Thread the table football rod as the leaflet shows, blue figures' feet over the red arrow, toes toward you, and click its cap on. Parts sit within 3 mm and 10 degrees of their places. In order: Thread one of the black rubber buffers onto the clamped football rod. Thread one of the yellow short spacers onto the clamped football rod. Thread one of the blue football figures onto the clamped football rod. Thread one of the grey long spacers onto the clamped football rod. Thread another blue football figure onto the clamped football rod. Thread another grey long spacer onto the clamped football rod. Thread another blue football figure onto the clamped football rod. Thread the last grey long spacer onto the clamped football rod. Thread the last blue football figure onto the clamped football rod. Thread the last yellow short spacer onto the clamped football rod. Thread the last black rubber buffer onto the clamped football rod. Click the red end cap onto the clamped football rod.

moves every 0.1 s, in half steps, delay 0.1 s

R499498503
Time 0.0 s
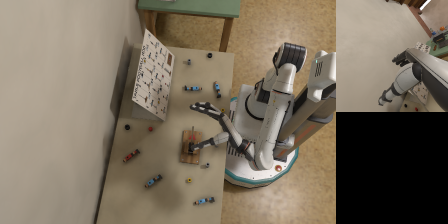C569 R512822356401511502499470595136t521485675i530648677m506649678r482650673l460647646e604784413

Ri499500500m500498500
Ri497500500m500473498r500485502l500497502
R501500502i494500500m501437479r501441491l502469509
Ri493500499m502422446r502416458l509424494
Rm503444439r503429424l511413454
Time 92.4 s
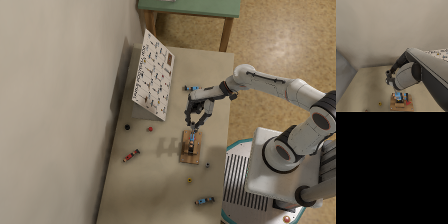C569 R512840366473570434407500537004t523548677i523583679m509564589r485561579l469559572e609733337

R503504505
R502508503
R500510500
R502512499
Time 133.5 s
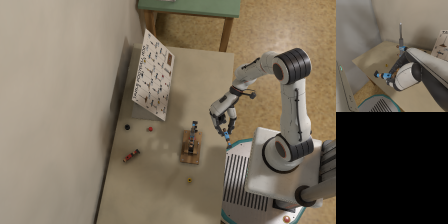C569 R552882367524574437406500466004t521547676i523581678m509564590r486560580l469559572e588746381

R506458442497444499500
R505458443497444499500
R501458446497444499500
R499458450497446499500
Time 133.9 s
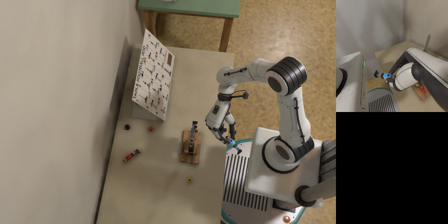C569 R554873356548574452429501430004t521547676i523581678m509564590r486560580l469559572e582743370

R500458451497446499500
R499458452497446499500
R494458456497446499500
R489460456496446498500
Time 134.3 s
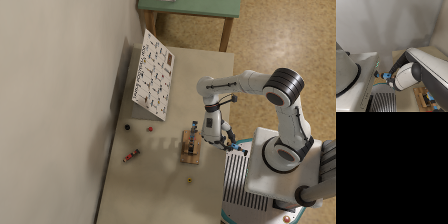C569 R554864347563574476463501407004t521547676i523581678m509564590r486560580l469559572e578741359

R488460457496446498500
R487460460499448498500
R485460464499446498500
R481462465499446498500
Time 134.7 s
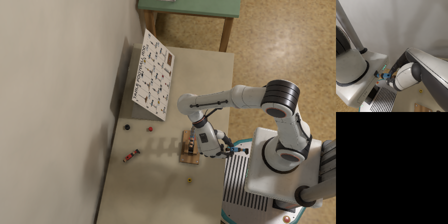C569 R551856340567574504504501400004t521547676i523581678m509564590r486560580l469559572e574740349

R476462468498446497500
R473462472498446497500
R469464476499446498500
R462466477499446498500
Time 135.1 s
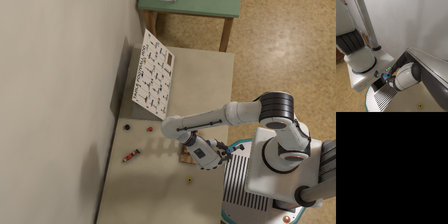C569 R545847336560574531545501411004t521547676i523581678m509564590r486560580l469559572e570741340

R458468481499448498500
R451468485499446498500
R444470490501446497500
R437474497502446499500
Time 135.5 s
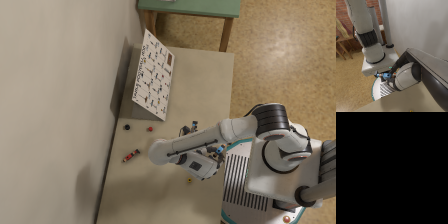C569 R533840334543574552577500436004t521547676i523581678m509564590r486560580l469559572e565744332

R430478504502446499500
R428482516502450499500
R430486526502454499500
R446492537503462501500
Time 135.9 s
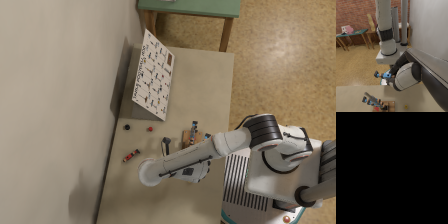C569 R516836338522574564595499469004t521547676i523581678m509564590r486560580l469559572e559748326

R460496544501468502500
R480498541501478502500
R494498533501486502500
R500498522
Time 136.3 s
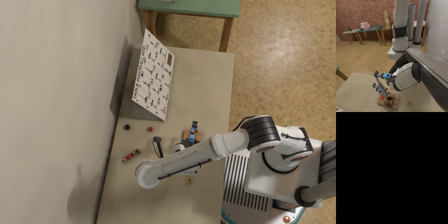C569 R509836346511573567599499485004t521547676i523581678m509564590r486560580l469559572e559748327

hold
hold
hold
R503498501
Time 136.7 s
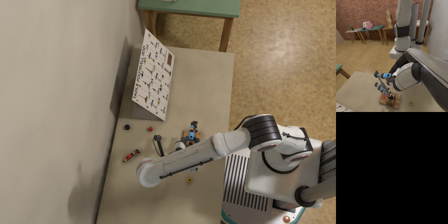C569 R509836347510573567599500486004t521547676i523581678m509564590r486560580l469559572e560748327

hold
R505498504
hold
hold
hold
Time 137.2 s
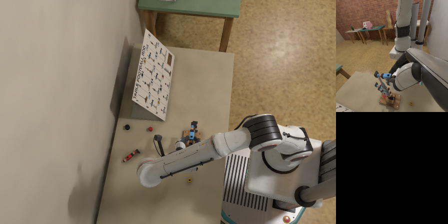C569 R510836347510573567599500486004t521547676i523581678m509564590r486560580l469559572e560748327

R504500517
R507500532500504500500
R508502543500506500500
R508504550500506500500
R509508545
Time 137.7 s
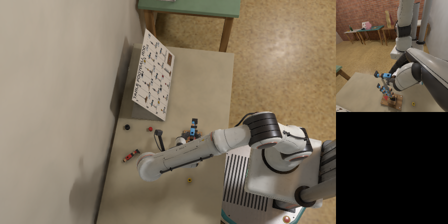C569 R511837354512573567599500483004t521547676i523581678m509564590r486560580l469559572e560747330

R507508539500504500500
R507506527
R505506518
R504504509
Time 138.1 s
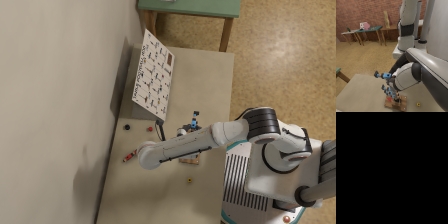C569 R512839362514573567598499480004t521547676i523581678m509564590r486560580l469559572e560747333

hold
hold
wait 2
R503500501
R503504501
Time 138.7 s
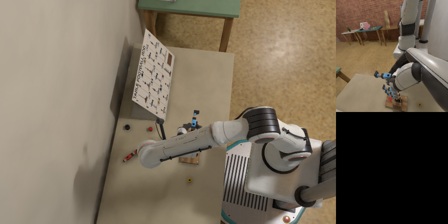C569 R512840362514573567598499481004t521547676i523581678m509564590r486560580l469559572e560747333

R503506501
R503508501
R503508501
R501508502
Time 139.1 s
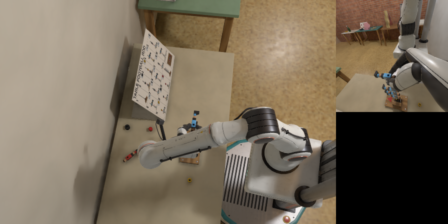C569 R512841362514573567598499481004t521547676i523581678m509564590r486560580l469559572e559748333

R501508502
R503508501
R504508502
R504508502
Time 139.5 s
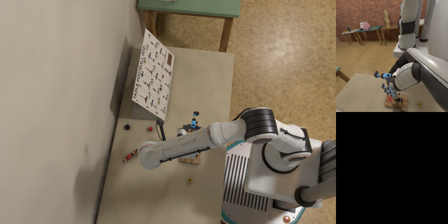C569 R512843362514573567598499481004t521547676i523581678m509564590r486560580l469559572e558748333

R503508501
Rt503518494i503484494r499502499
hold
R504500502
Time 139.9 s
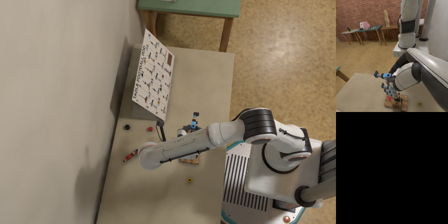C569 R512845362514573567598499481003t522548676i523581678m509564590r486561579l469559572e558749332

hold
hold
R501510502
R499522503
R499534503
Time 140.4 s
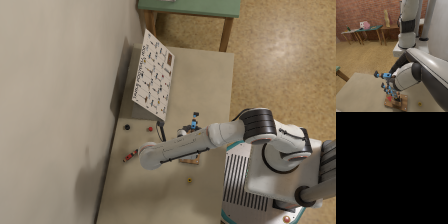C569 R512847362514573567598499481003t522548676i523581678m509564590r485561579l469559572e556750332

R501542502
R502542503
R504536502
R503526501
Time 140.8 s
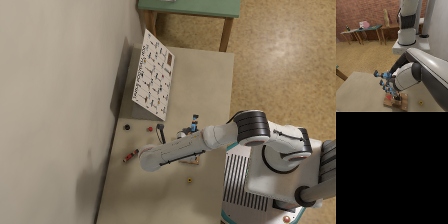C569 R512856362514573567598499480003t522548676i523581678m509564590r485561579l469559572e552753332

R501516502
R502508503
hold
hold
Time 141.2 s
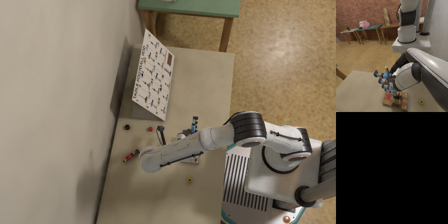C569 R512859362514573567598499481003t522548676i523581678m509564590r485561579l469559572e551754332

R503498501499500503500t502513497i502487496
Rt501504499i501496499l500500501
R502498499t500499500i500501500l500500501
Rt500499500i500501500l501500500
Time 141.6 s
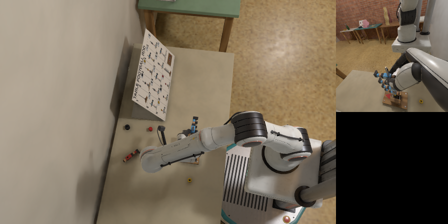C569 R512859362513573567598500480004t522547676i523582679m509564590r485561579l469559572e552753332

R502498499t500498500i499502500l501500500
R501496497t500498500
R500488493t500494499i499507499m500499502r500499502l500499502
R501480487t500491500i499513499m500501505r500500505l500500504
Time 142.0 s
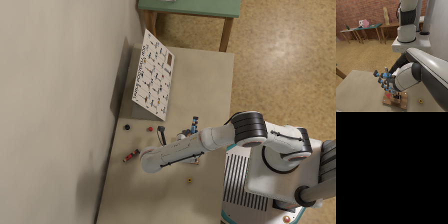C569 R511859361513573567598500481008t522545676i523585679m509564590r485561579l469559572e552753331

R497478468500504500500t500494500i499511499m500499506r500498505l500499505
R493486447498510501500t500497501i499505500m500496507r500497509l502497508
R488516430497520499500m500498509
R487548421497530499500m499501506r500500505l501500504
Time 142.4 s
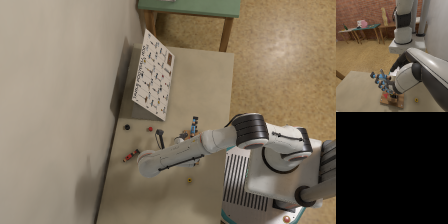C569 R510855352516574565597501476019t521538676i522596678m509561597r485558588l469556580e550755328

R482574428496540501500m499502505r500500503l500500503
R478590440494548502500m500500503r500500503
R473598458495552503500m500500503
R471604469497552502500r500499502
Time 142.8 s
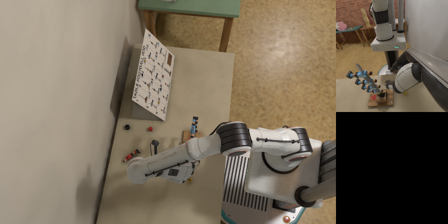C569 R506872336535575556585500447020t521538677i522596678m509561604r486558592l469556584e536771329

R472608473497552502500
R472612473496552505500m500500501
R473610475496548505500
R476608473498544504500
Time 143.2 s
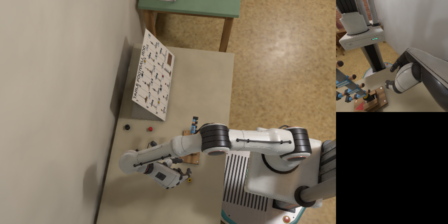C569 R500896329554575538558500418020t521538677i522596678m509562605r486557594l469556584e525791335

R481602472498542504500
R485592474499538506500
R489576481499532506500
R494562485497528507500
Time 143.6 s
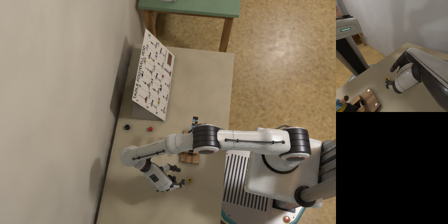C569 R496917322563575520531500405020t521538677i522596678m509561605r486557594l469556584e521807340

R499544491498522504500
R503530498499518503500
R503514501
hold
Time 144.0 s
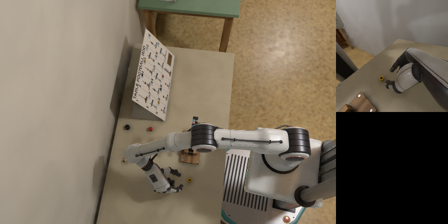C569 R496926320564576510516500401020t521538677i522596678m509561605r486557594l469556584e520809342

hold
R517502503
R531510506498500501500
R542516508
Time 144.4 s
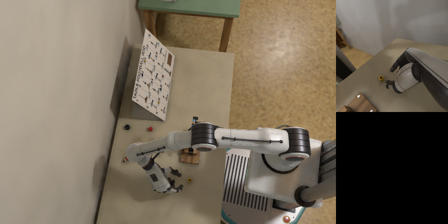C569 R498927320564576510516500401020t521538677i522596678m509561605r486557594l469556584e521807343

R545520508
R536524507
R525526505
R517522503
